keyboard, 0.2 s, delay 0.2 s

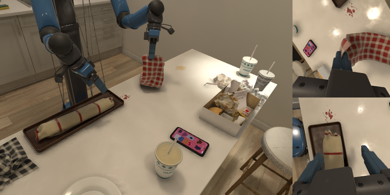R -169 484 656, 44 88 19, 71 -21 -68, 94. L 65 429 860, -1 90 -43, 2 43 90, 3. Base. Camera 1560, 6 63 78, 100 -9 0

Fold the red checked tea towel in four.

L> f21 s6 i2 x3
